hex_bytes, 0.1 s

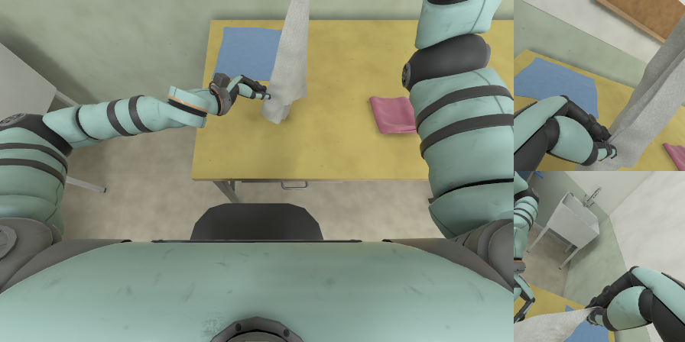R 67 122 376, -12 99 6, -89 -13 43, 0, tips 11 38 104, 19 40 105, 3 41 107. L 23 354 330, 93 36 2, 10 -20 -98, 0, tips 13 -30 105, 18 -41 105, 4 -42 107. Base. Head 0 63. Camera 1325, 0 95 32, 100 0 0

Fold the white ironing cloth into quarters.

800800800800800800FFF800800800800800800800800800800800800800800800B8480086D80A7FC7B780F8037C1808800800800800800
